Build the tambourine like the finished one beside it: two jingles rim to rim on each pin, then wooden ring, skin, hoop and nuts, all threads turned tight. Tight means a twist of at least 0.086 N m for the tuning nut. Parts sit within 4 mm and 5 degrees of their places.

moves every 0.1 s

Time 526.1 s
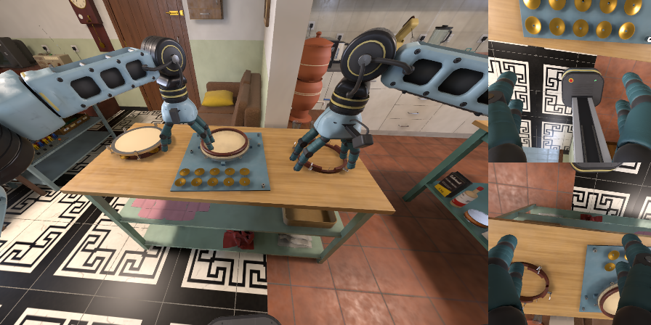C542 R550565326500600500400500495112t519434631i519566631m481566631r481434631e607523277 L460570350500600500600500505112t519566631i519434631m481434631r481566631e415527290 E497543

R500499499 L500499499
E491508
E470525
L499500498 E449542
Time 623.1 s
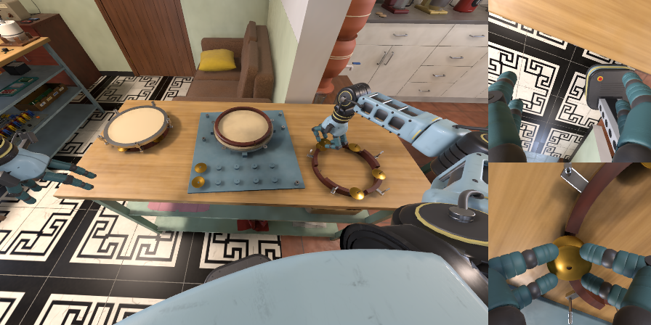C554 R587626366500600500555500417018t518482609i519517609m481520610r481479610e611560294 L379597303500600500596500529112t519566631i519434631m481434631r481566631e375541227 E482554

hold
hold
R499505499
R499510499
R499515499
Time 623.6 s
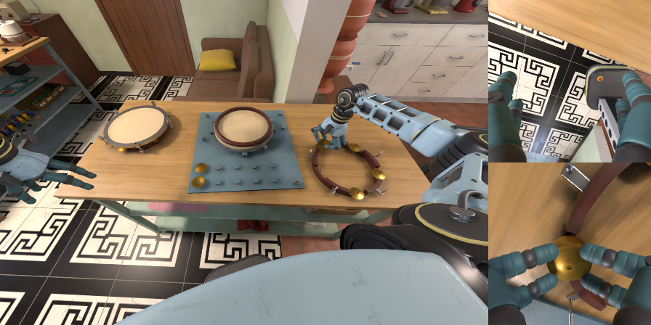C554 R587627366500600500555500417018t518482609i519517609m481520610r481479610e611560294 L379597303500600500596500529112t519566631i519434631m481434631r481566631e375541227 E482554

R499516499
R499511499
hold
R500502499
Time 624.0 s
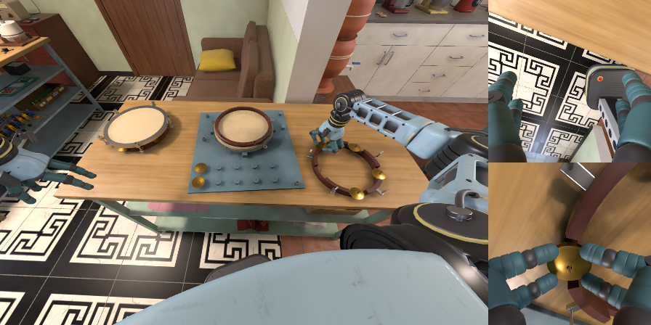C554 R586631366500600500555500417018t518482609i519517609m481520610r481479610e610562294 L379597303500600500596500529112t519566631i519434631m481434631r481566631e375541226 E482554

hold
hold
hold
R500499499t500502498i500497498m500494497r500506496
Rt500497501i500502501m500499500r500501499
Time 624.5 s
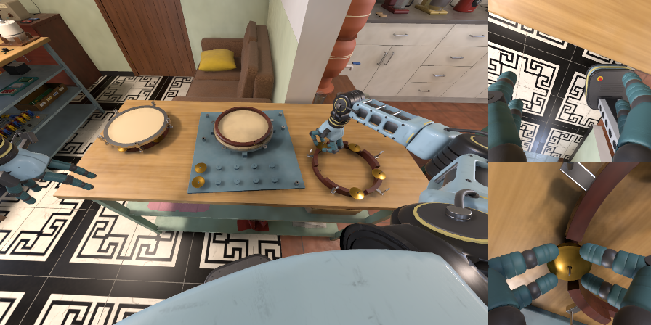C554 R586632366500600500555500417018t518482609i519517609m481520610r481479610e610562294 L379597303500600500596500529112t519566631i519434631m481434631r481566631e375541226 E482554

Rt500492503i500508503m500506502r500495502
Rt500490503i500511503m500508502r500493502
Rt500492502i500510503m500508502r500492502
Rt500496501r500496501
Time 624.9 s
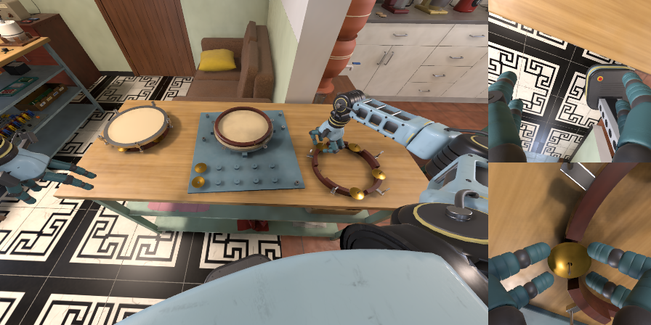C554 R586632366500600500555500417036t518473611i519526611m481526611r481474612e610562294 L379597303500600500596500529112t519566631i519434631m481434631r481566631e375541227 E482554

Ri500502501m500502501
hold
R500495499
R500489499
R497479498500499500500
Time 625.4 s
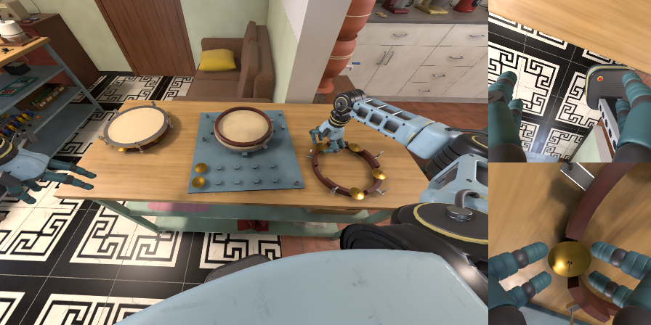C554 R586631366500600500555500417039t518472612i519528612m481528612r481472612e611561294 L379597303500600500596500529112t519566631i519434631m481434631r481566631e375541226 E482554

R492467496500497500500
R479461492500493500500
R462463485500489500500
R444472479500485500500
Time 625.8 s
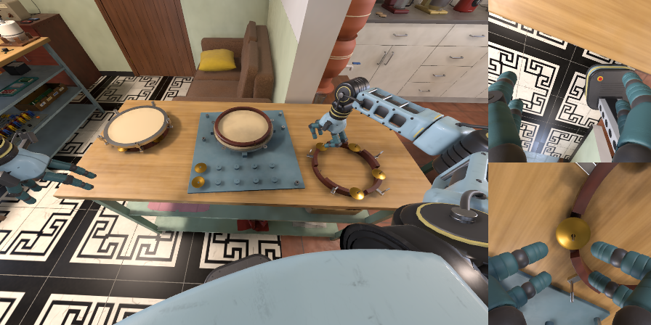C554 R582621365500600501559501419039t518472612i519528612m481528612r481472612e611559294 L379597303500600500596500529112t519566631i519434631m481434631r481566631e375541227 E482554

R430484474500483500500
R421492471499482501500
R417497470499481501500
R415499469499481501500
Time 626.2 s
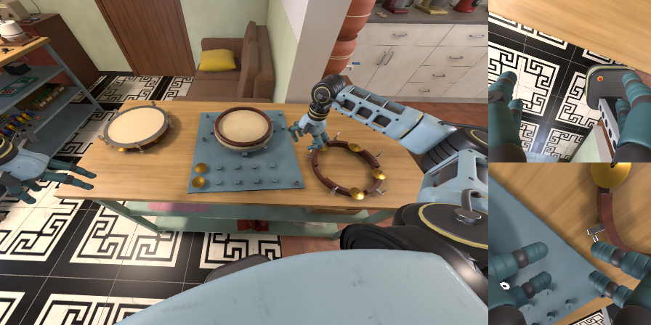C554 R557616356500600501574500433039t518472612i519528612m481528612r481472612e608562298 L379597303500600500596500529112t519566631i519434631m481434631r481566631e375541227 E482554

R415500469500481500500
R416499469500481501500
R416499469500481501500
R416499468500481501500
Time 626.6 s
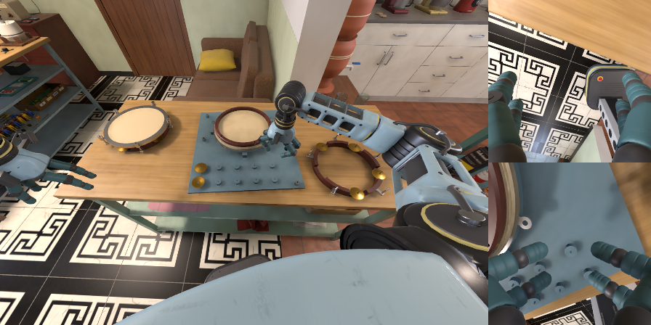C554 R529616347500600500587500451039t518472612i519528612m481528612r481472612e595568308 L379597303500600500596500529112t519566631i519434631m481434631r481566631e375541227 E482554

R416499468500481500500
R416500469500482501500
R417499469500482501500
R418500469500482501500
